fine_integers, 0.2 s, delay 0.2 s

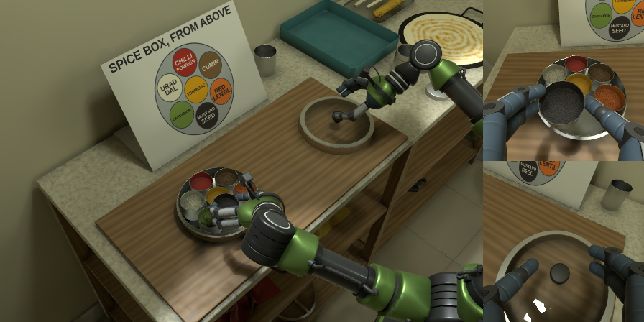R 545 -243 107, 77 4 -64, 21 -96 20, 62, tips 0 -40 145, 12 39 146, -12 39 147. L 634 200 129, 78 -22 -59, -36 -92 -13, 49, tips 0 34 145, 12 -30 146, -12 -35 147. Camera 304 726 990, 32 -57 -76, -87 -48 -1
54492,-24341,10689,27280,4252,12960,6161,0,-3975,14541,1152,3854,14634,-1152,3937,14682,63432,20013,12861,26902,-5984,13948,4921,0,3371,14543,1151,-3023,14635,-1152,-3496,14655

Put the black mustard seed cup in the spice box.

54495,-24339,10690,27277,4257,12962,6240,0,-4014,14546,1151,3856,14635,-1152,3930,14680,62839,16981,12441,26532,-6397,14104,3122,0,2543,14419,1151,-2604,14624,-1151,-2587,14555
